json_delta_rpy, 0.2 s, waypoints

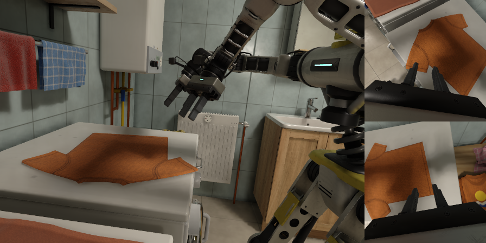R 536 -236 1000, 56 2 -83, 3 -100 0, 36. L 468 -21 1000, 47 31 -83, 56 -83 0, 36. Base. Camera 507 627 1120, -4 -98 -22, -100 2 8

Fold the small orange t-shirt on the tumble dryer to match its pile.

{"right": {"position": {"x": 0.6, "y": 2.2, "z": -37.0}}, "left": {"position": {"x": 1.9, "y": 3.7, "z": -37.0}}}
